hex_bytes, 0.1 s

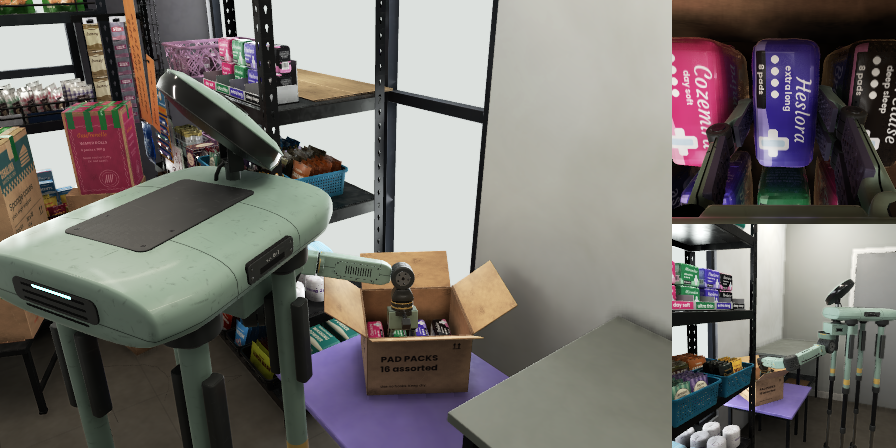R 175 1016 1340, 1 97 -24, -100 0 -3, 57. Base. Camera 1641, -1 40 92, 100 2 0

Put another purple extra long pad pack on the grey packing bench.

800800800800800800A2F800800800
